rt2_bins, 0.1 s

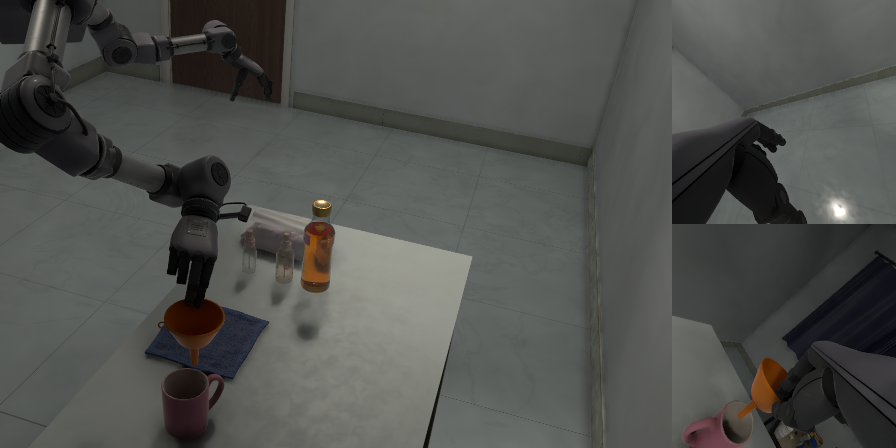R 165 -656 231, -28 -33 -90, -18 -90 39, 0, tips 15 37 124, 21 49 125, 5 51 124, -12 43 56, -28 41 51. L 593 425 161, 0 0 -100, -100 0 0, 96, tips 15 12 123, 26 -105 124, 5 -106 125, -16 -106 122, -40 -102 103. Base. Camera -48 -1606 953, 38 78 -50, 92 -39 9

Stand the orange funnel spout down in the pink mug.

0 125 127 128 126 127 124 254 128 128 128 128 128 128 128 128 128 128 128 128 128 128 128 128 128 128 128 128 128 0 128 128 128 128 128 128 128 128 128 128 128 128 128 128 128 128 128 128
